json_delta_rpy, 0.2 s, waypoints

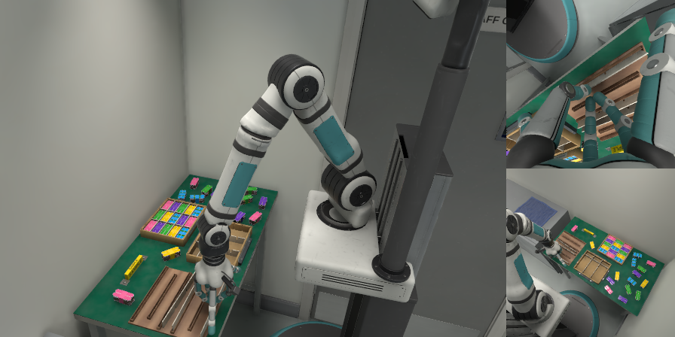R 379 208 50, 1 -1 -100, 100 -5 1, 8, tips 0 -12 146, 112 -37 130, 7 10 147, -7 10 147, -111 -36 131. Base. Camera 144 918 917, 17 -84 -51, -97 -22 4

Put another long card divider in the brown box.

{"arm": {"position": {"x": -0.9, "y": 1.9, "z": -7.0}, "rotation": {"roll": 0.3, "pitch": 0.1, "yaw": 0.0}, "thumb": {"thumb_x": 0.0, "thumb_y": 0.4, "thumb_z": 0.0}, "index": {"index_x": 0.7, "index_y": 0.0, "index_z": -0.9}, "middle": {"middle_x": -0.6, "middle_y": -0.3, "middle_z": -0.2}, "ring": {"ring_x": 0.5, "ring_y": -0.3, "ring_z": -0.2}, "little": {"little_x": -3.2, "little_y": -1.0, "little_z": -3.3}}, "base": {"forward": -0.1, "left": 0.3, "turn_left": 0.0}}
